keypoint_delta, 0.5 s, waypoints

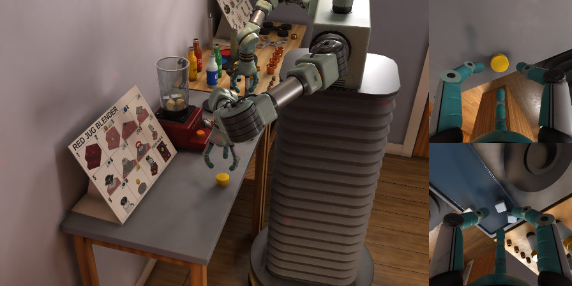R 132 1004 1886, 0 100 0, -8 0 100, 46, tips 0 -31 146, 27 15 146, -27 15 146. L 28 994 1357, 0 100 0, 23 0 97, 64, tips 0 40 146, 35 -20 147, -34 -20 146. Base. Camera 1084, 0 56 83, 100 0 0

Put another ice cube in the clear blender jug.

R498552499501501504498501495t500500500i500500500m500500500 L500500500499499495501499504t500499500i499500499m500500500 B500500500
